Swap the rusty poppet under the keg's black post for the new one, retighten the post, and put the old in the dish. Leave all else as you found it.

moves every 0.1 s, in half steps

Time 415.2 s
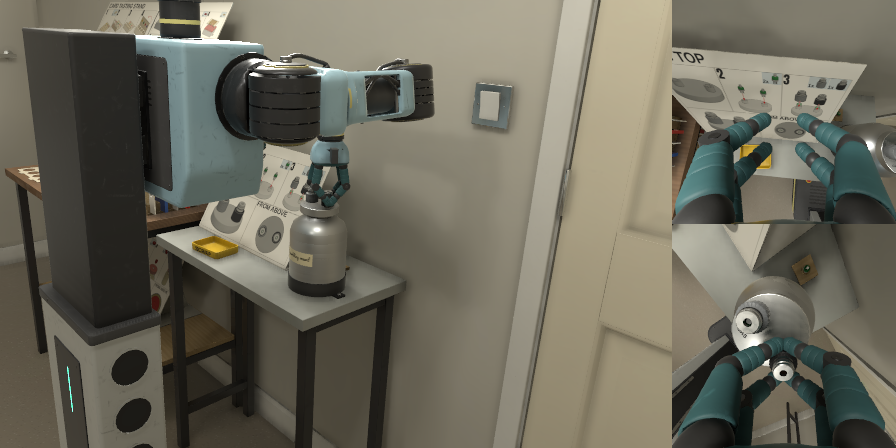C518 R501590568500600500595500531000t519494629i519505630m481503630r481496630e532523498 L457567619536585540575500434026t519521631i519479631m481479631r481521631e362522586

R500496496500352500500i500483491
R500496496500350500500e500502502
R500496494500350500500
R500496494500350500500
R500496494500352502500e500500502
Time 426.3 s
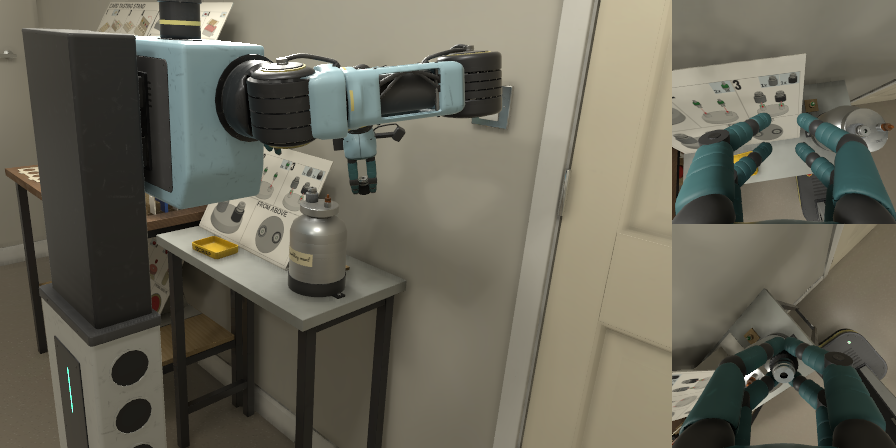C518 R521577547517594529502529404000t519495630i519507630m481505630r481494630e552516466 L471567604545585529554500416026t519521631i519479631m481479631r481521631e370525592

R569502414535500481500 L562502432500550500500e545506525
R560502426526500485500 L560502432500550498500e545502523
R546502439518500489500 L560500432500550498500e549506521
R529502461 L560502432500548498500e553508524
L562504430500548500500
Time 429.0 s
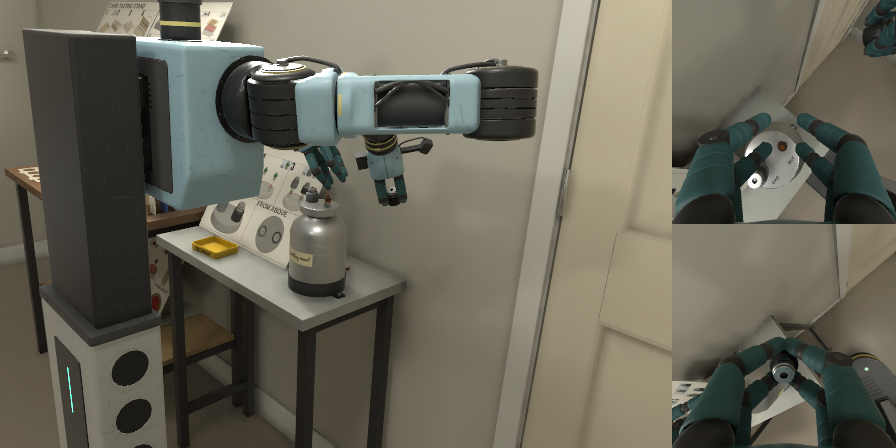C518 R534578533526585546506546411000t519495630i519507630m481505630r481494630e554519441 L504577567553584494489500401026t519521631i519479631m481479631r481521631e405533601

L498516500
L498534500
L498542500
L498540500
L498532500
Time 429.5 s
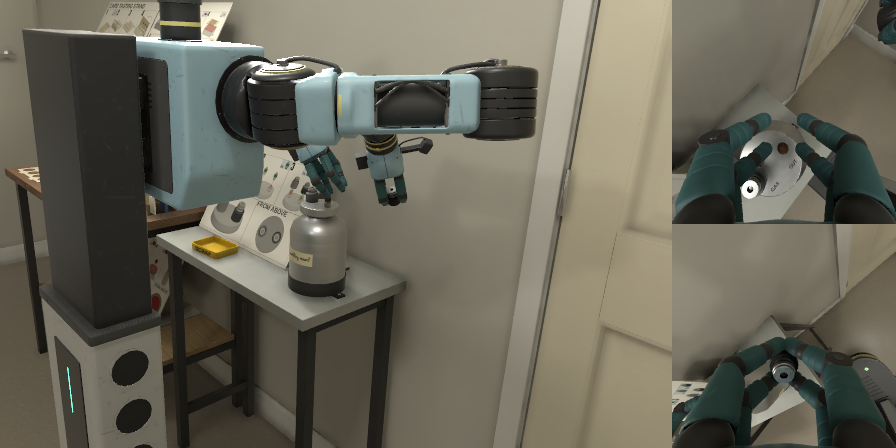C518 R534578533526585546506546411000t519495630i519507630m481505630r481494630e554519441 L505584568553585494489500401026t519521631i519479631m481479631r481521631e405536601

L498526500
L498516498
L498510498
hold
Lt500495500i500505500m500505500r500495500
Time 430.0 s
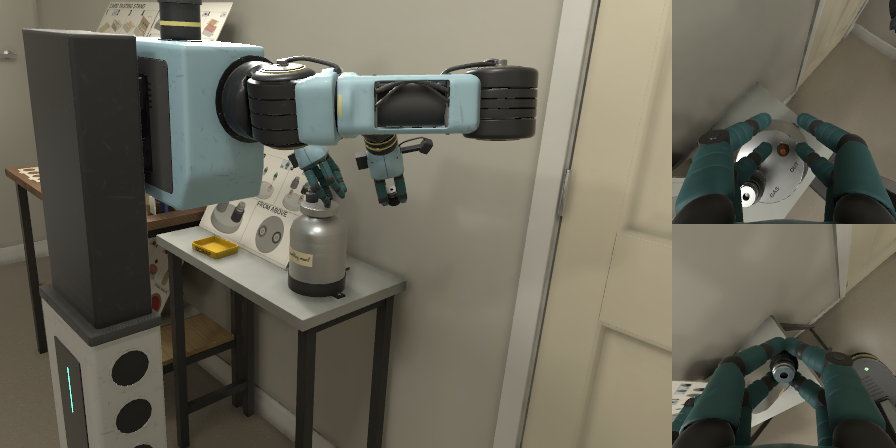C518 R534578533526585546506546411000t519495630i519507630m481505630r481494630e554519441 L504587568553584494489500401026t519521631i519479631m481479631r481521631e405537600

hold
Lt500494500i500505500m500505500r500495500
Lt500494500i500505500m500505500r500495500
Lt500495500i500505500m500505500r500495500
Lt500494500i500505500m500505500r500495500
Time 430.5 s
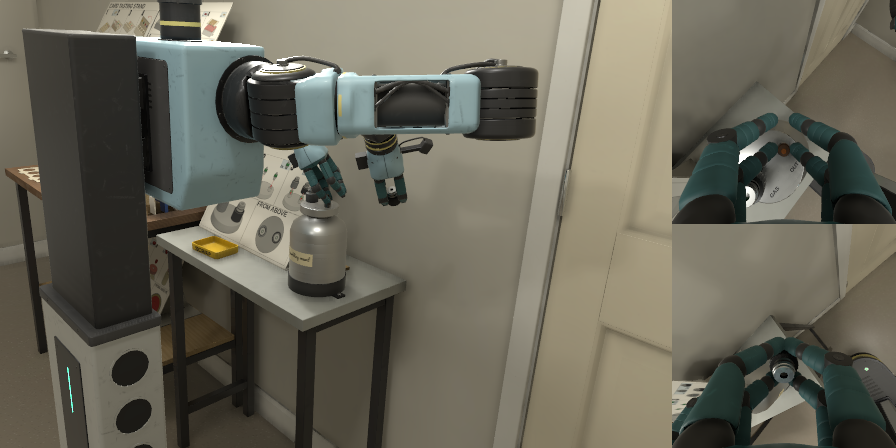C518 R534578533526585546506546411000t519495630i519507630m481505630r481494630e554519441 L504587568553584494489500401009t519512631i519487631m481486631r481514631e405537600

Lt500494500i500505500m500501500r500499500
Lt500494500i500505500
Lt500495500i500505500
Li500505500
Lt500498499i500502499m500504499r500496499
Lt500494497i500508496m500510496r500490496
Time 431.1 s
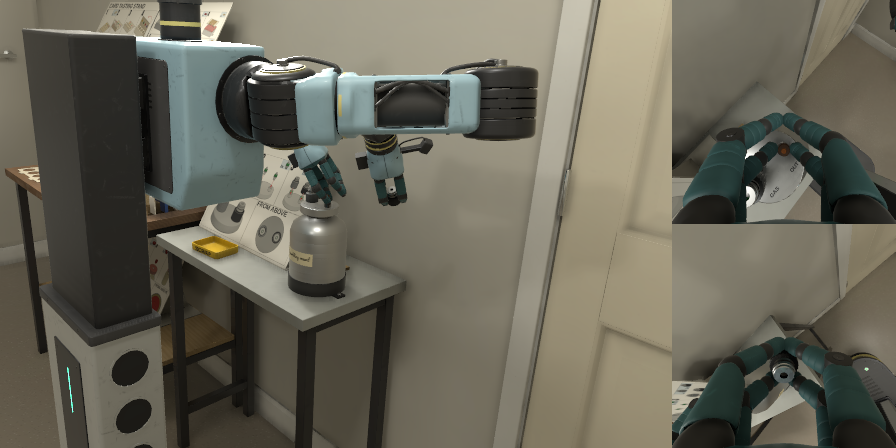C518 R534578533526585546506546411000t519495630i519507630m481505630r481494630e554519441 L504587568553585494489500401000t519506632i519492632m481486632r481514632e405537600

Lt500497498i500504497m500507498r500493498
Li500504498m500506498r500494498
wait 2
L498490498
L498480498
L498470498
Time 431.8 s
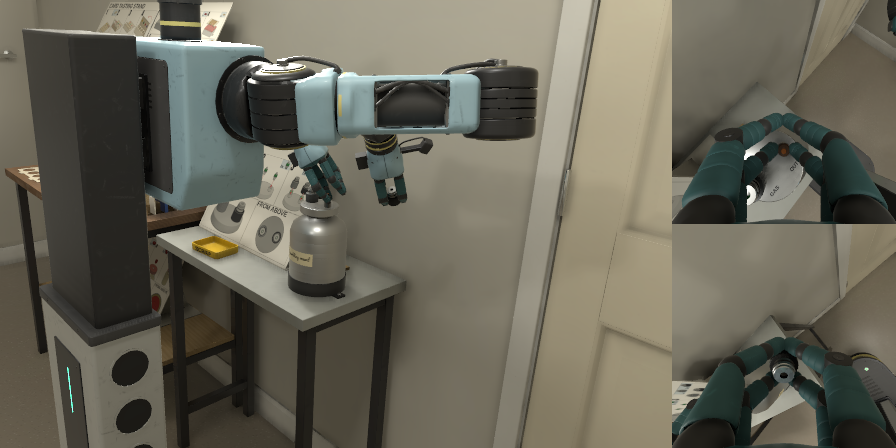C518 R534578533526585546506546411000t519495630i519507630m481505630r481494630e554519441 L504585568553585494489500401000t519505631i519492631m481487631r481513631e405537600

L498464500t500498499
L492452504
L482444511
L455448529500496500500
L429460548500492500500
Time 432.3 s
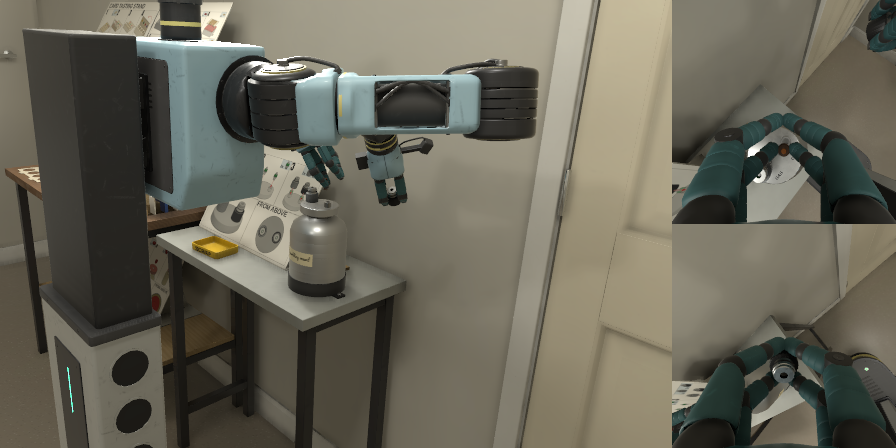C518 R534578533526585546506546411000t519495630i519507630m481505630r481494630e554519441 L502576569553584495490501401000t519505631i519492631m481487631r481513631e402533601

L406478565500486500500
L394494573500484500500i500503498
L388512577498482502500
L388522579498480502500
L388532579500478502500
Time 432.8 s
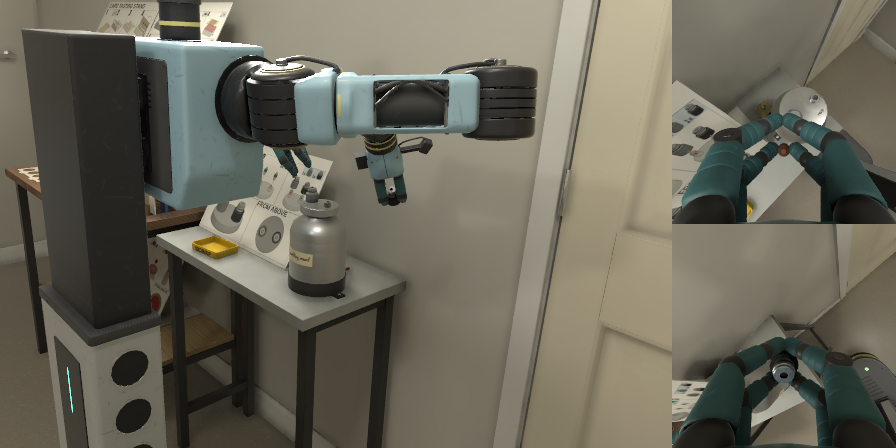C518 R534577533526585546506546411000t519495630i519507630m481505630r481494630e554519441 L484575582554584499499500400000t519505631i519492630m481487631r481513631e377529595

L390540577500476502500
L392550573500476502500
L396556571500476502500
L400564569502476502500
L402570569502476502500
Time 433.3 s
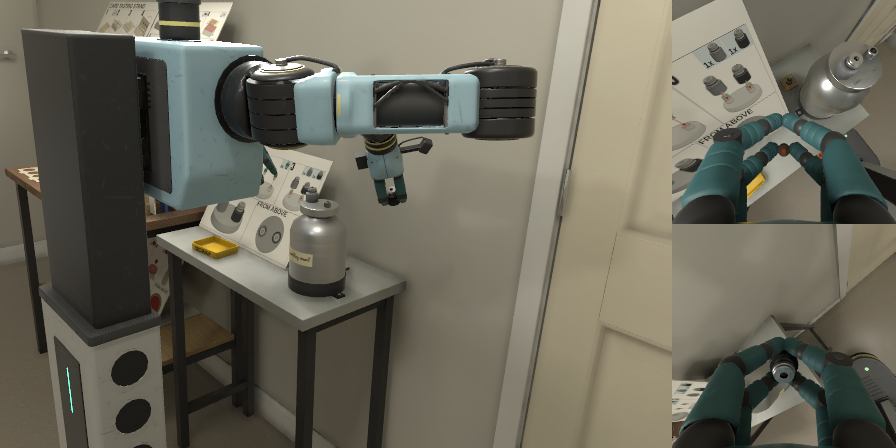C518 R534577533526585546506546411000t519495630i519507630m481505630r481494630e554519441 L461585599553584508517499401000t519505631i519492630m481487631r481513631e358523583

L406578565502476502500
L408582563500476500500
L408586561500478500500
L410586561500478500500e488498488
L412588559502480502500e496508496
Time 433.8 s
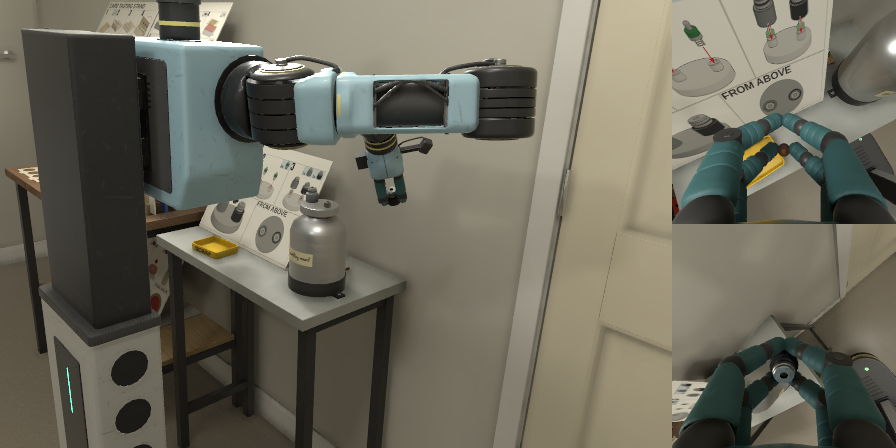C518 R534577533526585546506546411000t519495630i519507630m481505630r481494630e554519441 L443602613551584516532499405000t519505631i519492630m481487631r481513631e353519577

L416590556502484502500
L431592544502488502500
L447590532
L467580519
L482564509
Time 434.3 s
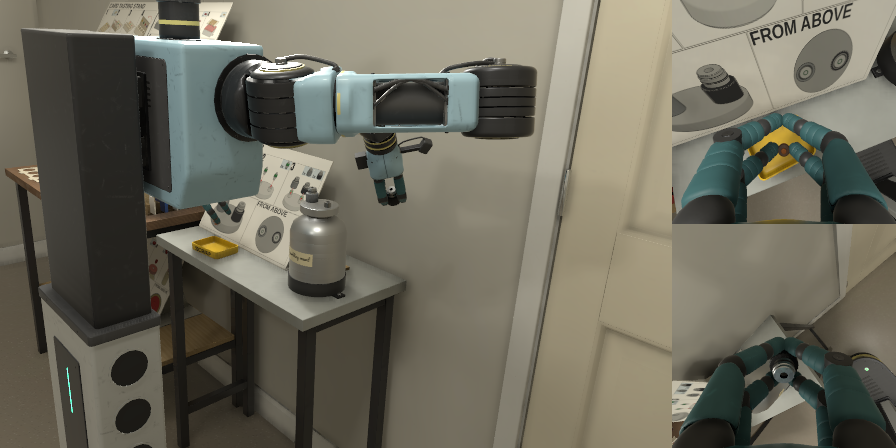C518 R534577534526585546506546411000t519495630i519507630m481505630r481494630e554519441 L430621622549585521539500408000t519505631i519492630m481487631r481513631e355523580

L492540504
L496520500
hold
hold
hold
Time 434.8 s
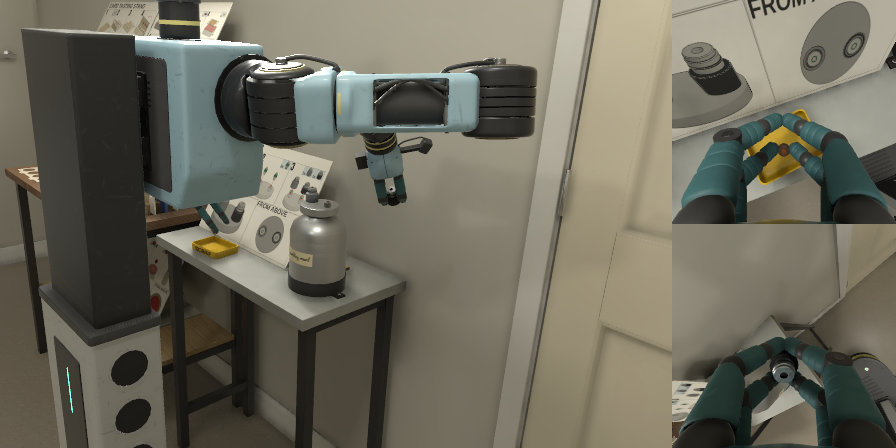C518 R534577533526585546506546411000t519495630i519507630m481505630r481494630e554519441 L429626622549585521539500408000t519505631i519492630m481487631r481513631e357525582

hold
hold
hold
L502496498
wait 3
L500520498
L500542498i500504499
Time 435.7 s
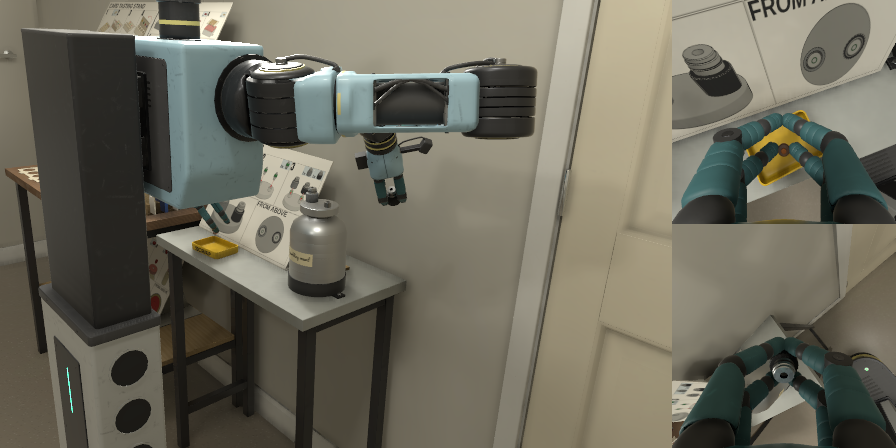C518 R534577533526585546506546411000t519495630i519507630m481505630r481494630e554519441 L429626623549585521539500408000t519505631i519492630m481487631r481513631e357525582

L500554498
L500552496
L498542496
L498530496
L498518498t500503500i500499500m500502499r500498499
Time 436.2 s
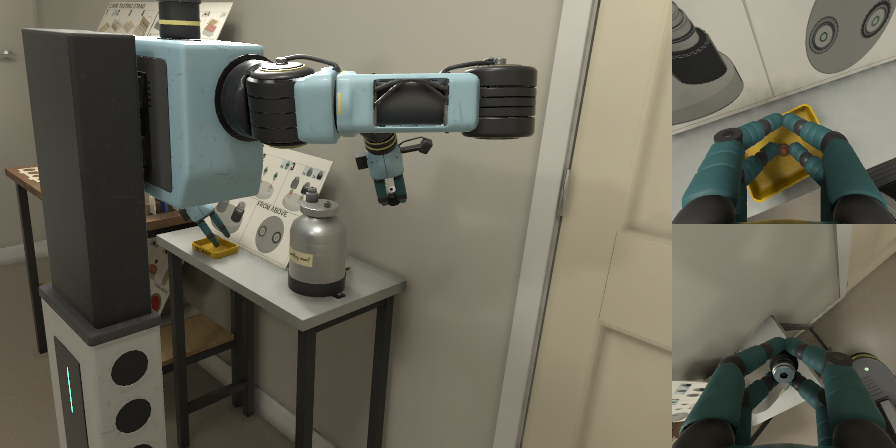C518 R534578534526585546506546411000t519495630i519507630m481505630r481494630e554519441 L429636622549585521539500408000t519505631i519492631m481487631r481513631e361529586

Lt500511500i500492500m500497499r500503499
Lt500515501i500487501m500493500r500507500
Lt500513501m500492500r500508500
Lt500507500i500493500m500494500r500506500
Lm500497500r500503500
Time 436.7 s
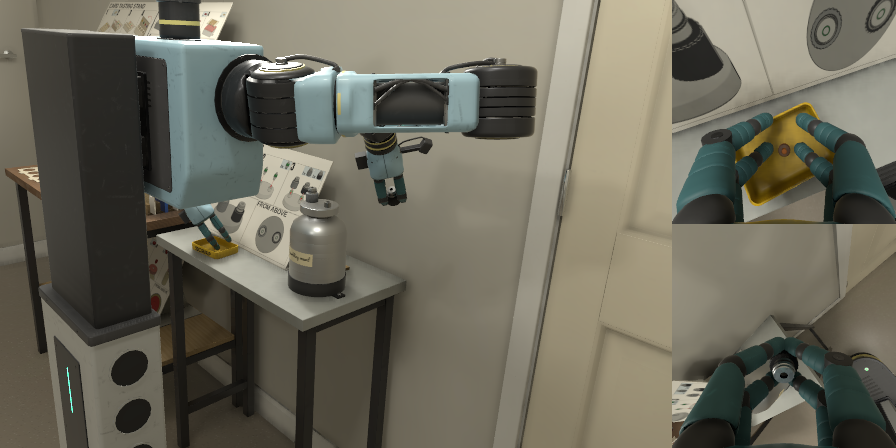C518 R534578533526585546506546411000t519495630i519507630m481505630r481494630e554519441 L429637622549585521539500408024t519520631i519480631m481480631r481520631e362530586

hold
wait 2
L500488498
L500476498
L500456498500498500500
L506438494498496500500
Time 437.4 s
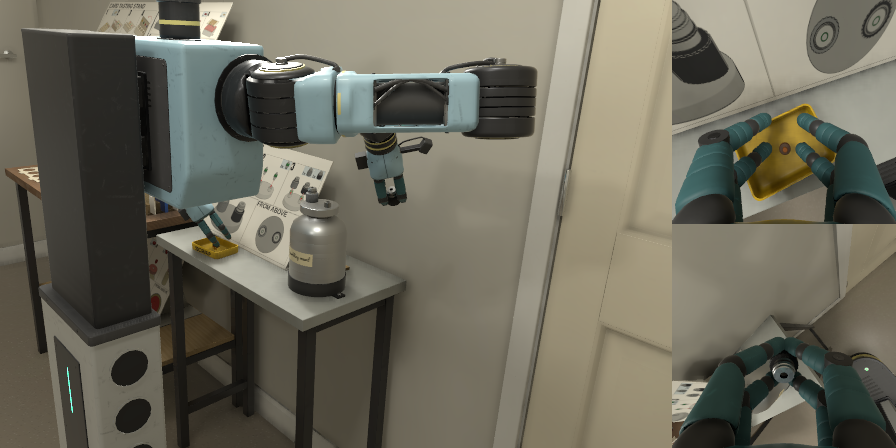C518 R534578534526585546506546411000t519495630i519507630m481505630r481494630e554519441 L429634623549585521540500408026t519521631i519479631m481479631r481521631e361528585

L522418489496492502500
L545406481494488504500
L569402472494482506500
L587402467492478508500
L599408461492472508500
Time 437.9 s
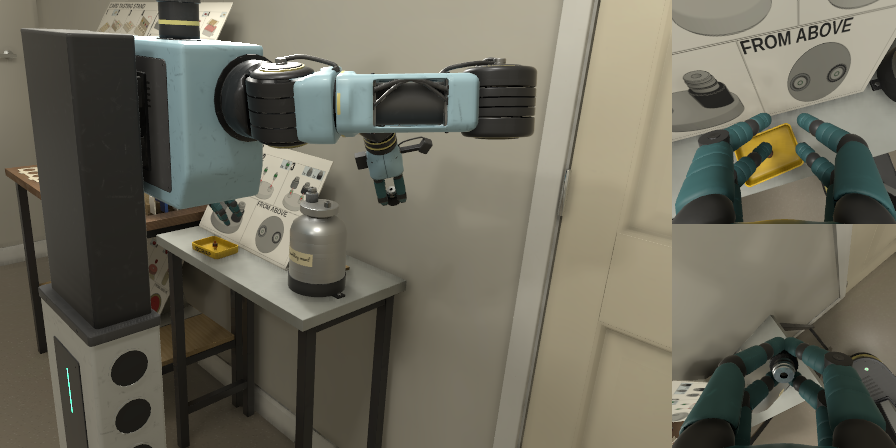C518 R534577533526585546506546411000t519495630i519507630m481505630r481494630e554519441 L438617619544587522548498412026t519521631i519479631m481479631r481521631e357524582

R500500498502500500500 L609414459492470508500
L613420457490468510500
L617424456488466510500
L620428452488464510500e606526565
L622434452488464512500
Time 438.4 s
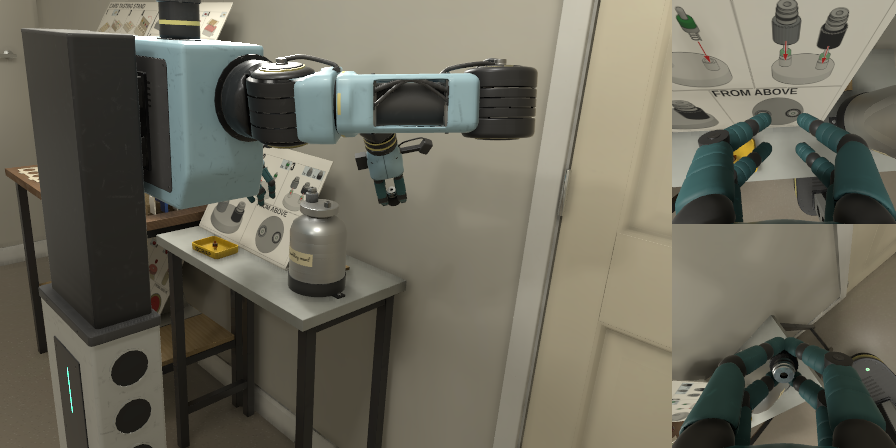C518 R534578534526585546506546412000t519495630i519507630m481505630r481494630e554519441 L461601611533591523567495426026t519521631i519479631m481479631r481521631e369529591

L622438452488462512500
L624446452488462512500
L624454450488464512500
R498498496 L624464450488464512500
L621478454488466510500
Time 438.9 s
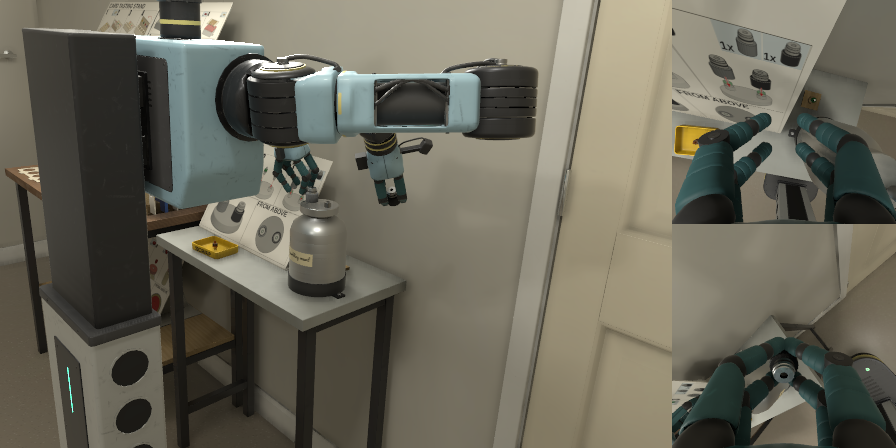C518 R534578533526585546506546412000t519495630i519507630m481505630r481494630e554519441 L485591602519596521584495446026t519521631i519479631m481479631r481521631e399532601

L617496460490468508500
L611518467490470508500
L603540477492472506500
L586562491492476506500
L570578502492478506500
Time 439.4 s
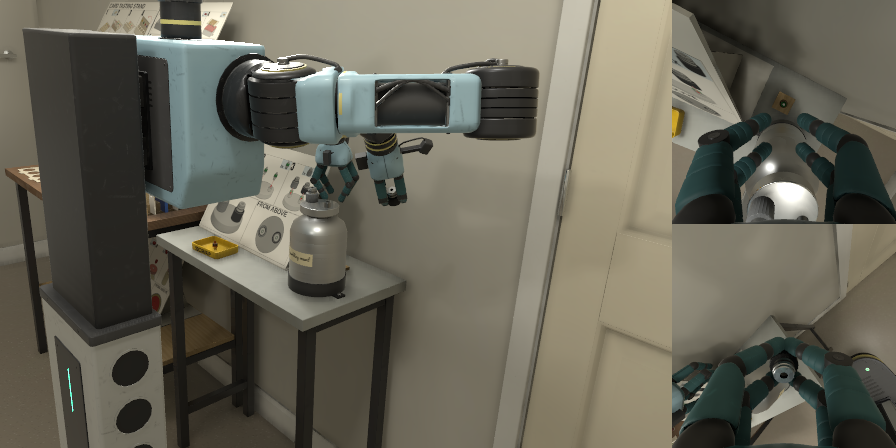C518 R534578533526585546506546412000t519495630i519507630m481505630r481494630e554519441 L507595596509598517594498465026t519521631i519479631m481479631r481521631e427536597

L546588511494480504500
L525590519496482502500
L503588524496484502500
L489584528496488502500
L479578527498490502500
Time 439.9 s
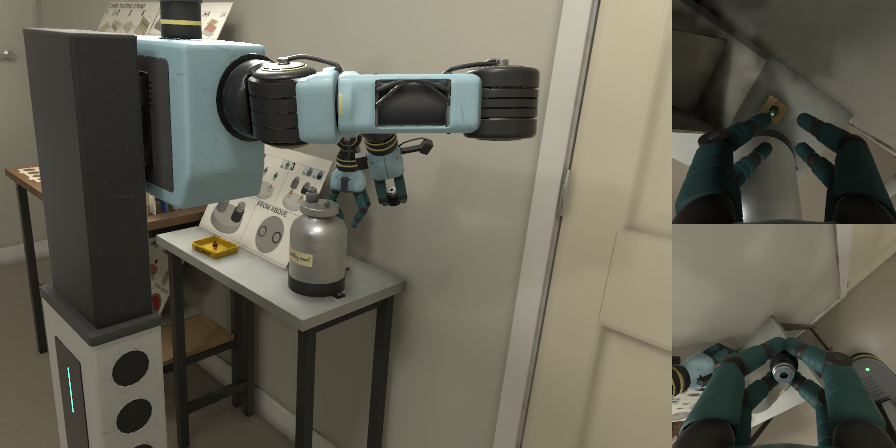C518 R534578533526585546506546412000t519495630i519507630m481505630r481494630e554519441 L513613599503599513597500477026t519521631i519479631m481479631r481521631e436543591

L475570525498492500500
L477558521
L480548515
L486536510
L492526506
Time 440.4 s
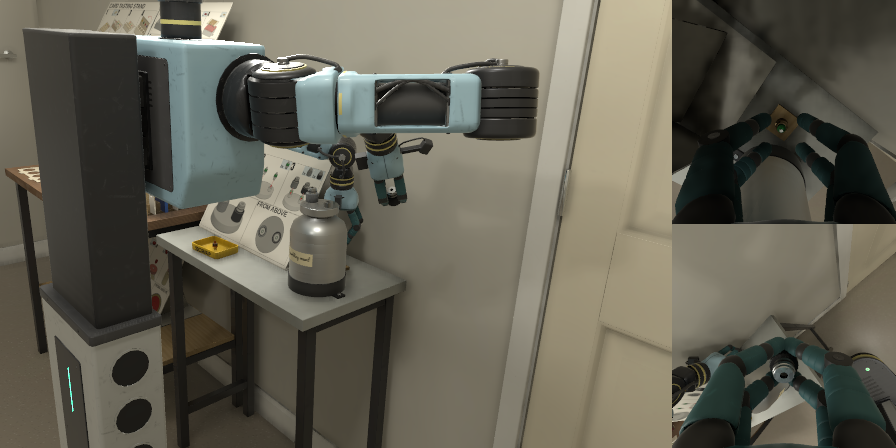C518 R534578533526585546506546412000t519495630i519507630m481505630r481494630e554519441 L510625603502599512598500481026t519521631i519479631m481479631r481521631e435548590

L496516502
hold
hold
hold
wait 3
L496498500
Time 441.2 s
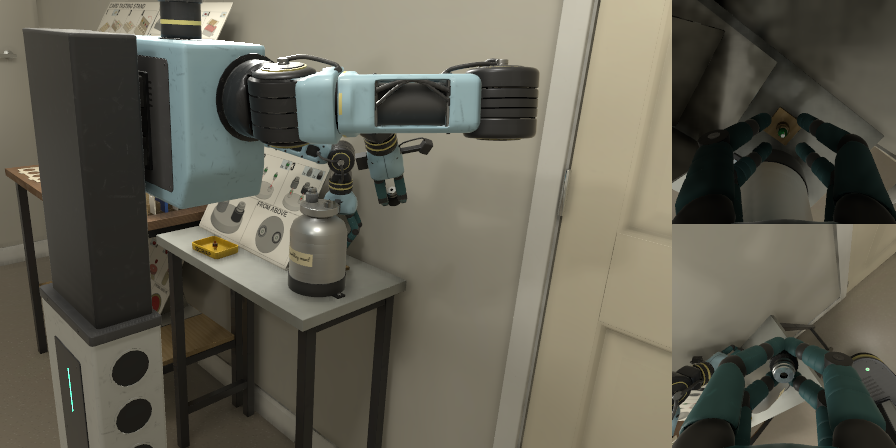C518 R534578533526585546506546412000t519495630i519507630m481505630r481494630e554519441 L509627604503599512598500481026t519521631i519479631m481479631r481521631e435549589

hold
hold
hold
L498518502
L498536504
L496546504
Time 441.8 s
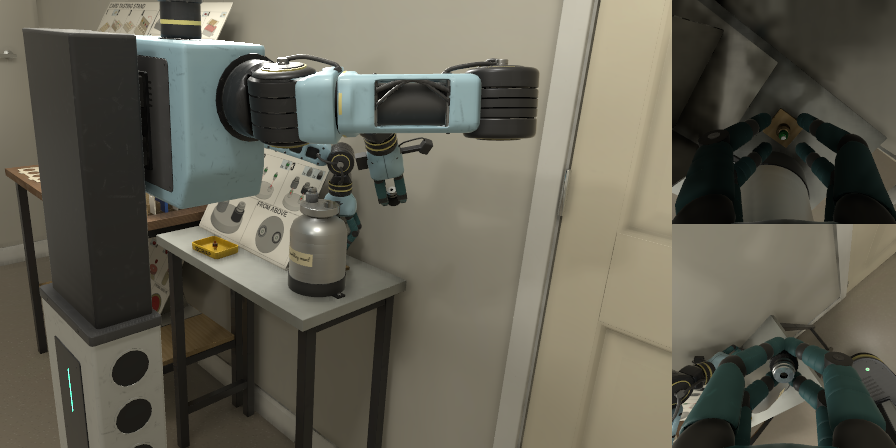C518 R534578533526585546506546412000t519495630i519507630m481505630r481494630e554519441 L509629604503599512598500481026t519521631i519479631m481479631r481521631e435550589

L496542502
L498534500
L498528498
L498518500
hold
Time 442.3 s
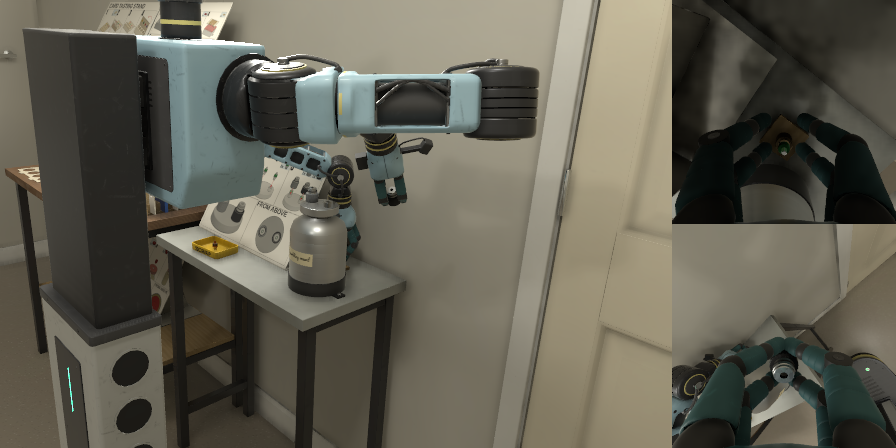C518 R534578533526585546506546412000t519495630i519507630m481505630r481494630e554519441 L509636604502599512598500481026t519521631i519479631m481479631r481521631e437553586

hold
Lt500495500i500505500m500505500r500495500
hold
Lt500495500m500505500r500495500
Lt500495500i500505500m500505500r500495500
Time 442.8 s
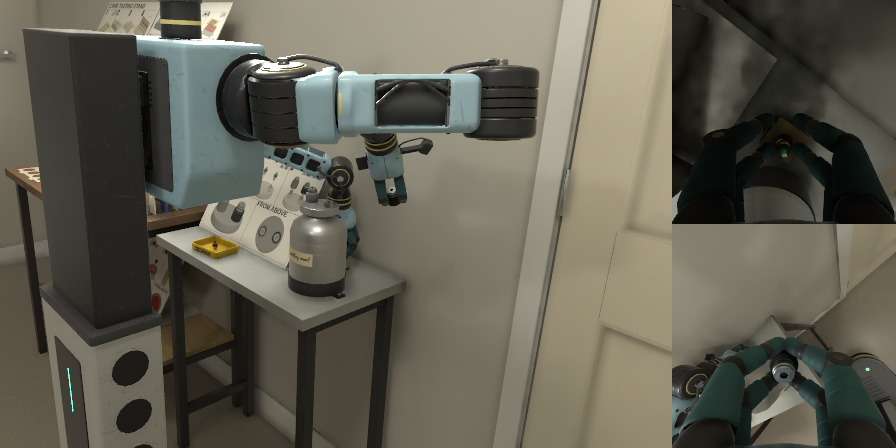C518 R534578533526585546506546412000t519495630i519507630m481505630r481494630e554519441 L509637605503599512598500481017t519516631i519483631m481483631r481517631e437553586

Lt500495500i500505500m500505500r500495500
Lt500495500m500505500r500495500
Lt500495500i500505500m500505500r500495500
Lt500495500i500505500m500500499r500500499
Lt500495500i500505500m500500499r500500499
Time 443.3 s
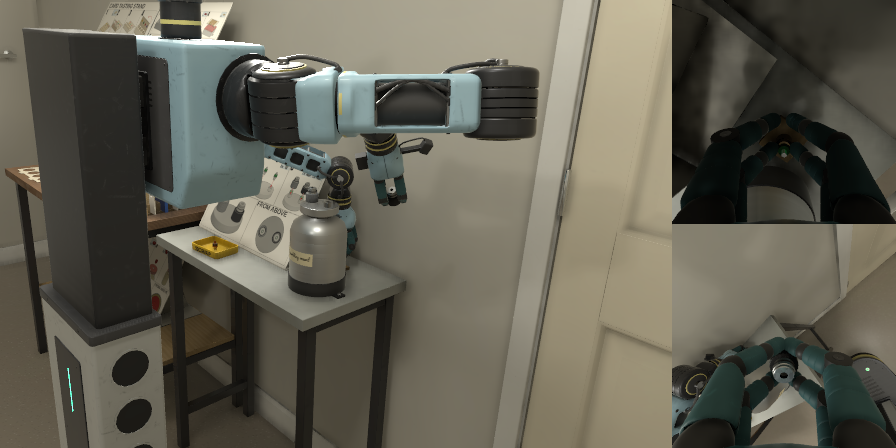C518 R534578533526585546506546412000t519495630i519507630m481505630r481494630e554519441 L509637605503599512598500481003t519509631i519490631m481486632r481514632e437553586

Lt500495500i500505500
Li500505500
Lt500498498i500504498m500506498r500494498
Lt500498498
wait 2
L498494498
L498490498
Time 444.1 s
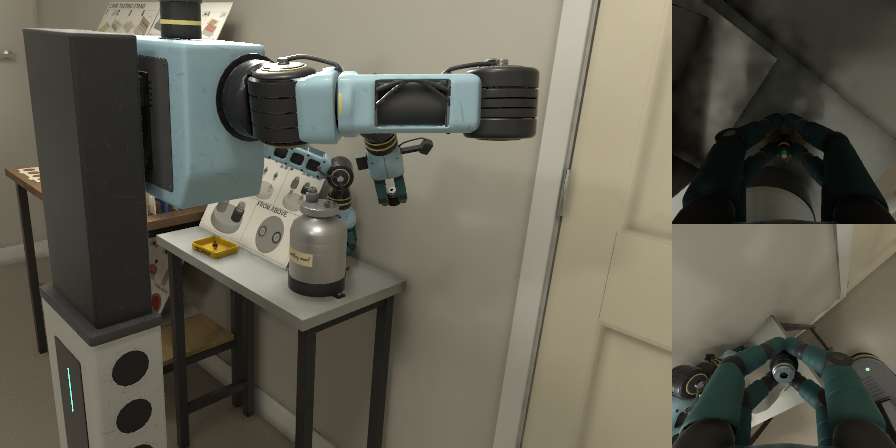C518 R534578533526585546506546412000t519495630i519507630m481505630r481494630e554519441 L509637605503599512598500481000t519506630i519493631m481487631r481513631e437553586

L498482500
L498476500
L498466498500502500500
L498458496500506500500
L502452490500510500500
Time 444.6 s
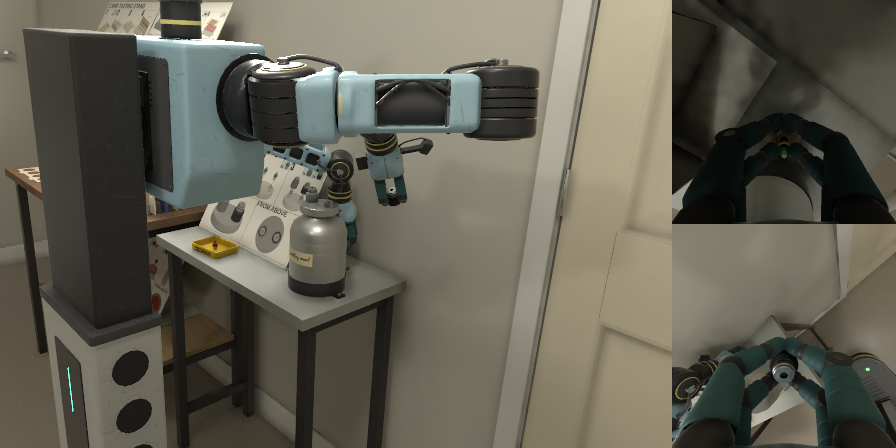C518 R534578533526585546506546412000t519495630i519507630m481505630r481494630e554519441 L509632604503599512598500479000t519506630i519493631m481487631r481513631e436551588

L504450486500516500500
L507448482500520500500
L507450480500522500500
L507452480500522500500
L507454482500524500500
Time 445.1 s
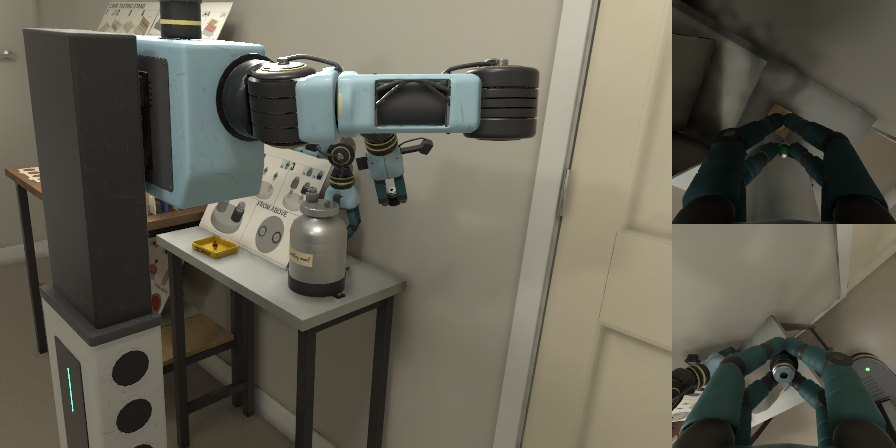C518 R534578533526585546506546412000t519495630i519507630m481505630r481494630e554519441 L511622601505599512594499467000t519506630i519493631m481487631r481513631e434547591

L507454482500524502500
L507456482500526500500
L505458482500524500500
L505460482500524500500
L507460482500526500500
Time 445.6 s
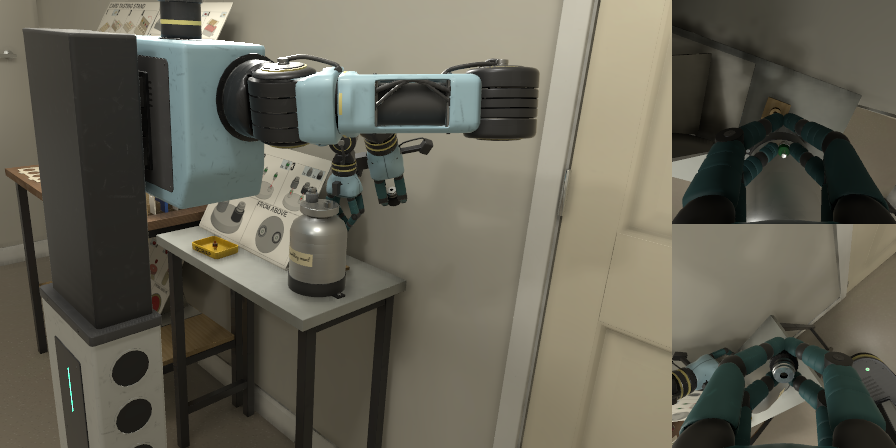C518 R534578533526585546506546412000t519495630i519507630m481505630r481494630e554519441 L512613598507599511587500451000t519506630i519493631m481487631r481513631e433543593

L507460482500526500500
L507460482500526500500
L505460482500526500500
L505460482498528500500
L505460480500528500500
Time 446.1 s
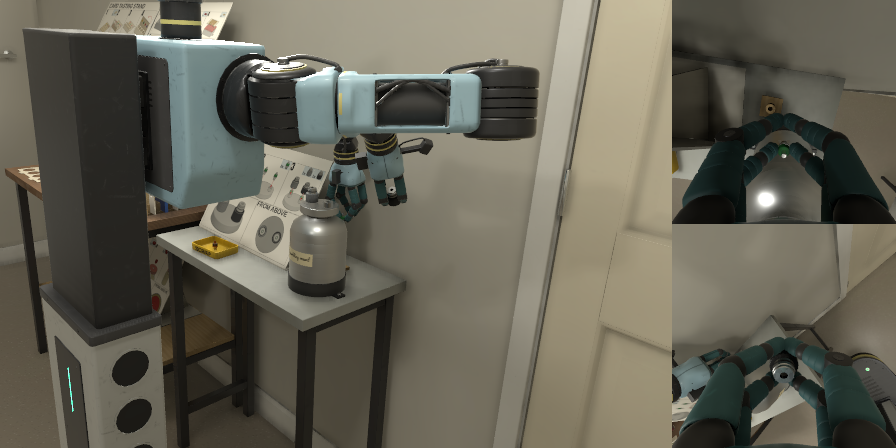C518 R534578533526585546506546412000t519495630i519507630m481505630r481494630e554519441 L514606594509599510577500436000t519506630i519493631m481487631r481513631e433540594

L507458480500530500500
L507458480500530500500
L507456478500532500500
L505454478500534500500
L505452476500536500500
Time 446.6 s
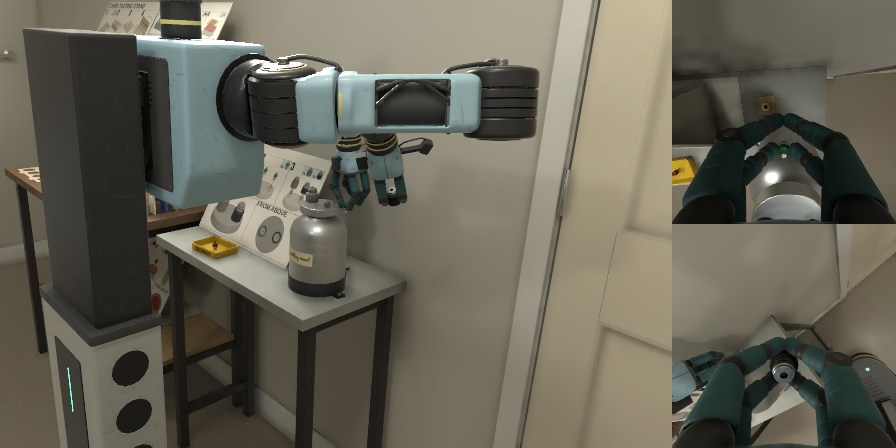C518 R534578533526585546506546412000t519495630i519507630m481505630r481494630e554519441 L516597590511599508561500421000t519506630i519493631m481487631r481513631e434536594

L503450474500538500500
L503446472500540500500
L503446472500540502500
L501442470500540500500
L499442468500540500500
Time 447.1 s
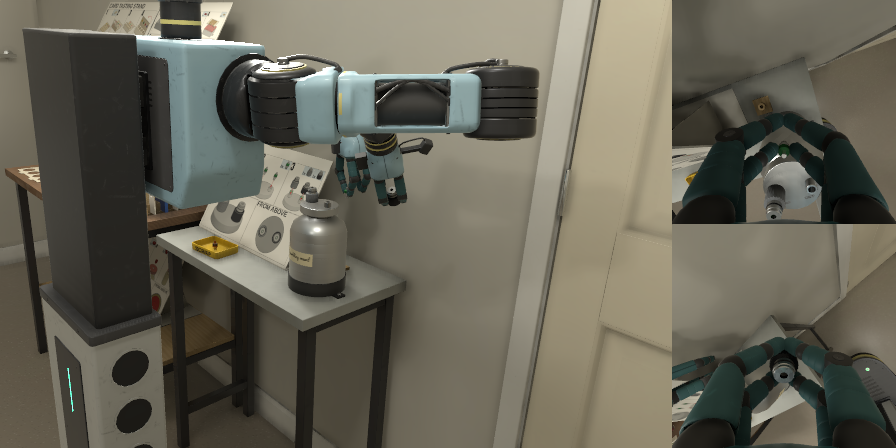C518 R534578533526585546506546412000t519495630i519507630m481505630r481494630e554519441 L517587585512599505538500407000t519506630i519493631m481487631r481513631e434532595

L491440464500542500500
L485442460500544500500
L471448451500544500500e488474508
L462456445500544500500
L452480439500540502500
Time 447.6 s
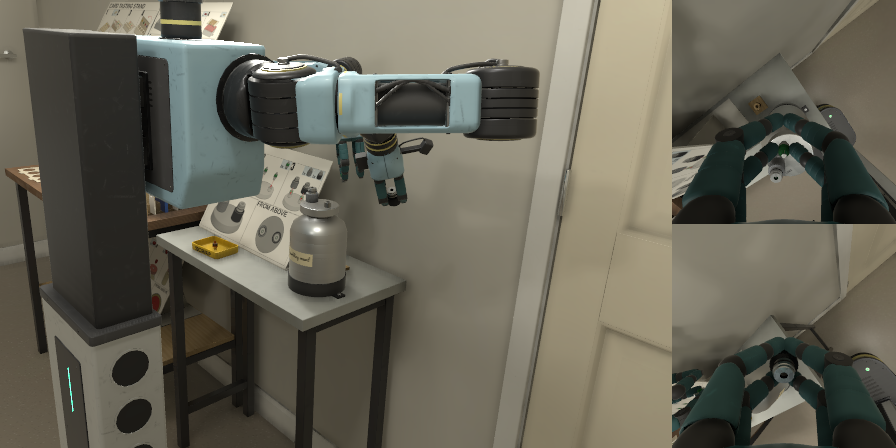C518 R534578533526585546506546412000t519495630i519507630m481505630r481494630e554519441 L514576577514599502509501400000t519506630i519493631m481487631r481513631e432527596

L450502440498538502500
L457526453498528502500
L469540467498520502500
L481538481
L490530490
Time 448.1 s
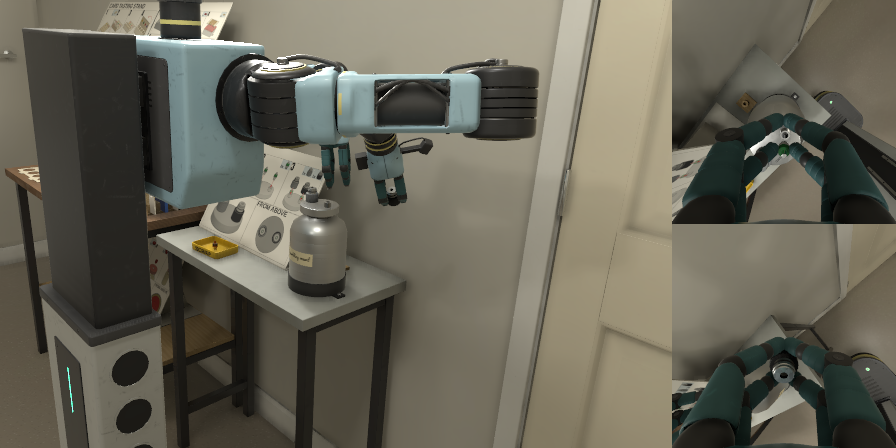C518 R534578533526585546506546412000t519495630i519507630m481505630r481494630e554519441 L506580568513599499490501401000t519506630i519493631m481487631r481513631e428529597

L494516494500502500500
L496508498
hold
hold
hold
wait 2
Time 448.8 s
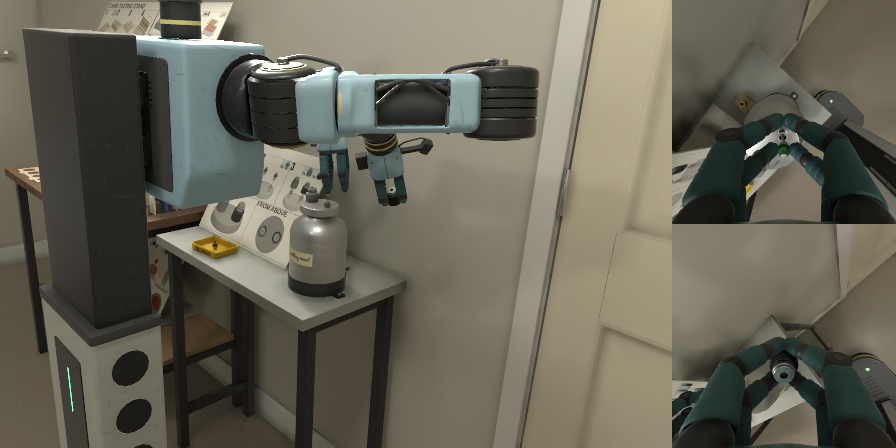C518 R534578533526585546506546412000t519495630i519507630m481505630r481494630e554519441 L506582567513599499489501401000t519506630i519493631m481487631r481513631e428530597

L500504500
L500510502
L500514502
L500516500
hold
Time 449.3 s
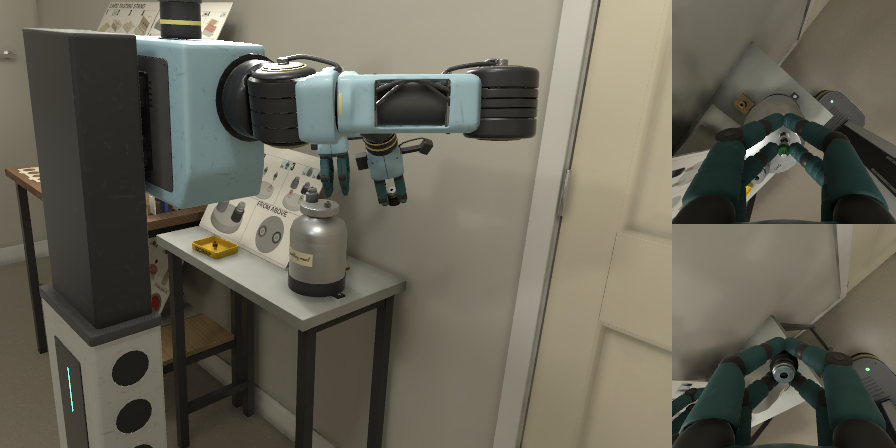C518 R534578533526585546506546412000t519495630i519507630m481505630r481494630e554519441 L506584568513599499489500401000t519506630i519493631m481487631r481513631e428531597

hold
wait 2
L496500500
L496502500
L496506500
L498510500
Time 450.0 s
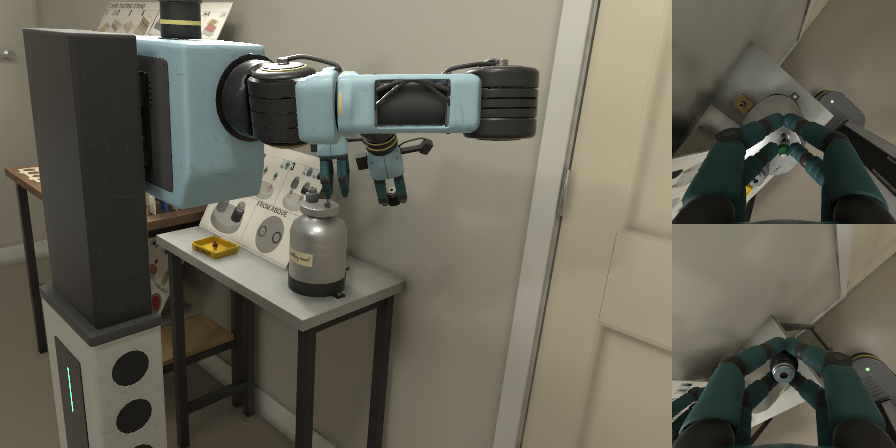C518 R534578533526585546506546412000t519495630i519507630m481505630r481494630e554519441 L506585568513599499489500401000t519506630i519493631m481487631r481513631e428531597

L498510500
L498510500
hold
hold
hold
